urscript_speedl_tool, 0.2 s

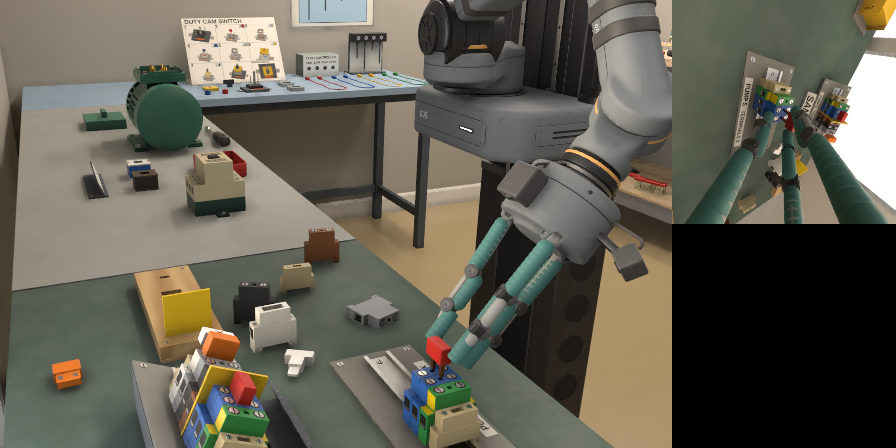R 125 346 590, -60 76 -26, -1 -33 -94, 33. Base. Camera 437, 0 35 94, 100 -1 0

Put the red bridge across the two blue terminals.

speedl(in_tool([0.018, -0.005, 0.020, 0.00, 0.00, 0.00]), a=5)
rq_move(215)
set_base([0.000, 0.000, 0.00])
